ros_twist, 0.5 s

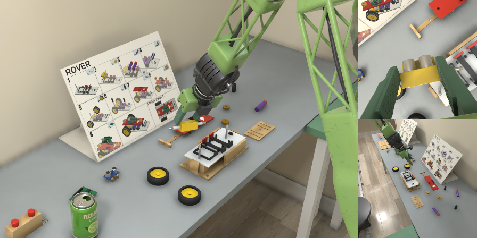R 788 42 952, 47 6 -88, -3 -100 -9, 53. Base. Camera -354 759 1794, 73 -44 -53, -49 -87 4

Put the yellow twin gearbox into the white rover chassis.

twist: {linear: {x: -0.049, y: -0.060, z: -0.014}, angular: {x: -0.32, y: -0.10, z: -1.05}}
gripper: {position: 0.044}
cmd_vel: {linear: {x: 0.000, y: 0.000}, angular: {z: 0.000}}
